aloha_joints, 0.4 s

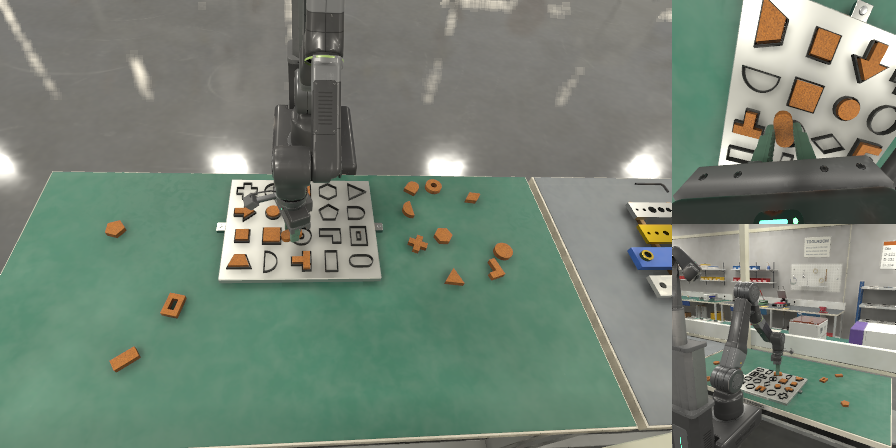R joints 0 30 104 -1 46 69, 455 -65 69, 0 -1 -100, -93 -37 1, 25. Torso joints 422. Base. Camera 1004 -47 853, -59 9 -80, 6 100 7
[-0.005, 0.522, 1.821, -0.011, 0.801, 1.201, 0.23, 0.422, 0.000, 0.000, 0.000]

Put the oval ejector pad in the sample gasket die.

[-0.222, 0.565, 1.744, 0.001, 0.830, 1.629, 0.00, 0.421, 0.000, 0.000, 0.000]
